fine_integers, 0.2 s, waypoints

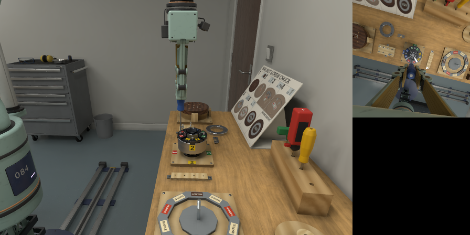R 713 67 237, 0 0 -100, 11 -99 0, 25. Camera 731 -645 432, -4 93 -38, 100 5 0
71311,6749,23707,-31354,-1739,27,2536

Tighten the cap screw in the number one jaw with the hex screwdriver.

71316,6741,23607,-31160,3868,23,0
